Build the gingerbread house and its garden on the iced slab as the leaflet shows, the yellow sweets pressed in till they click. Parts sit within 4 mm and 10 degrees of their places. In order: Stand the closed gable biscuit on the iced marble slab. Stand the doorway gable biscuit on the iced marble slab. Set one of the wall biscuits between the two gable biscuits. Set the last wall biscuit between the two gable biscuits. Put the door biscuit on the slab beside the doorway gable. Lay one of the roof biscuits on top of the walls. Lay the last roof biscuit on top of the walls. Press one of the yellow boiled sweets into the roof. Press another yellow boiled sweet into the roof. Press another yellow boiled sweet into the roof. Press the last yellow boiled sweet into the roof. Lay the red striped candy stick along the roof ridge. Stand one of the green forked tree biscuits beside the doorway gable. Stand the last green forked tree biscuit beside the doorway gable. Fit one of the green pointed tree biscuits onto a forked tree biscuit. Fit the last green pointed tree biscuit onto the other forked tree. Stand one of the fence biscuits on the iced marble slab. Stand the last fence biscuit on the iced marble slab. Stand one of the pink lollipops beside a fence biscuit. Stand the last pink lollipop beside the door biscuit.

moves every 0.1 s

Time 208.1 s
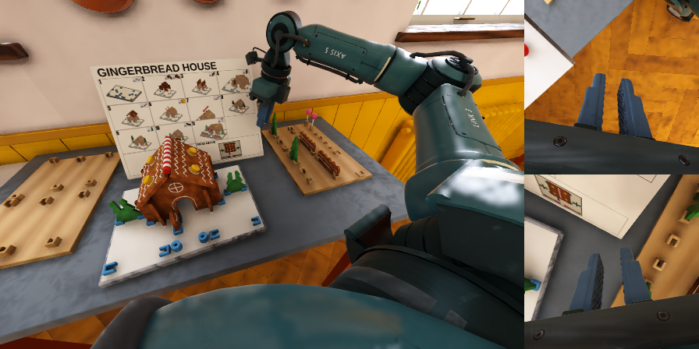C543 R500559371479597514557500582019e578525334 L376521244500600500580500440015e387500178 E468543

R511499527501517500500
R511499527501518500500
R511499527501518500500
R511499527501518501500
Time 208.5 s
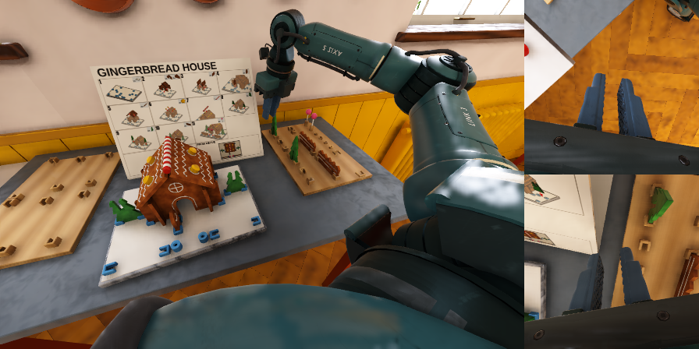C543 R504558383484597520577500564019e576525335 L376521244500600500580500440015e388500178 E468543

R511499527500518501500
R510500527500518500500
R510501526501517500500e491494502
R510503522501515500500e493497502
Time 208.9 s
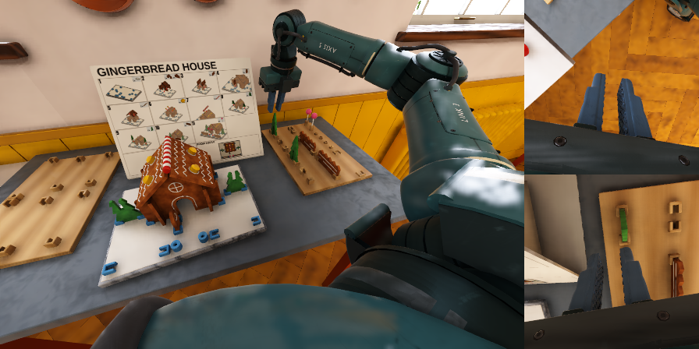C543 R509558395489596524591501541019e573523336 L376521244500600500580500440015e388500178 E468543

R508503517501512500500e493500503
R504503510500506500500
R501501503500502500500
hold
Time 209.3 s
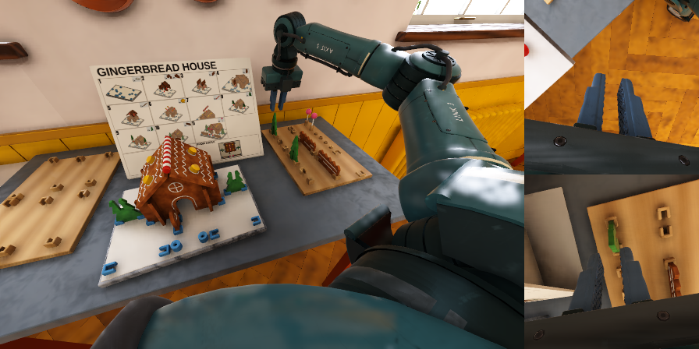C543 R510559399491596525594501533019e571524337 L376521244500600500580500440015e388500178 E468543

hold
R500509504
R499518507501500500491
R498522507
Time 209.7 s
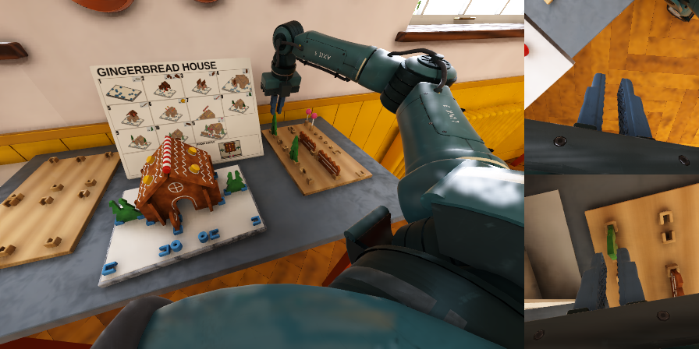C543 R510565401491596525594500533010e570525337 L376521244500600500580500440015e388500178 E468543

R498519505
R499511503
R500504501
hold
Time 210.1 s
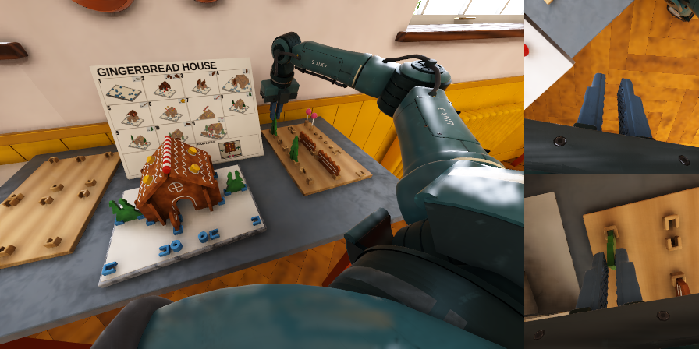C543 R509569402490596525594501533010e570527338 L376521244500600500580500440015e388500178 E468543

hold
R500500500500500500497
hold
hold
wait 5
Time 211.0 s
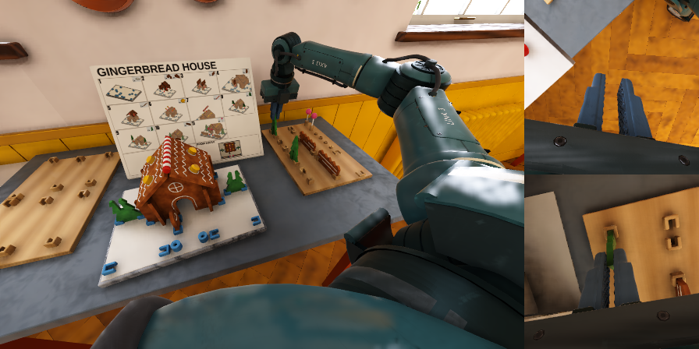C543 R509569402490596525594501533007e570527338 L376521244500600500580500440015e388500178 E468543

R500498500
R500491500
R500482500
R499471499
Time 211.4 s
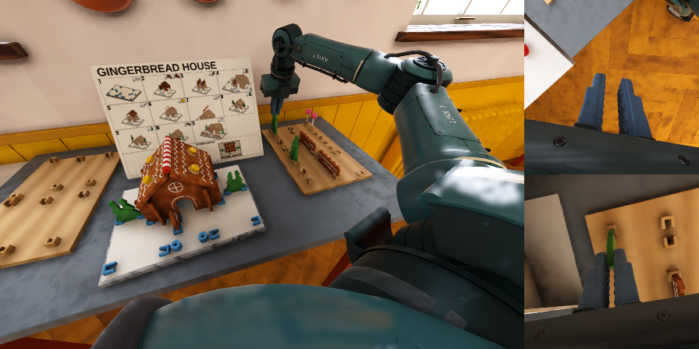C543 R510563402491596525594500533007e569526338 L376521244500600500580500440015e388500178 E468543

R498462498
R496455495
R494452492
R489452488
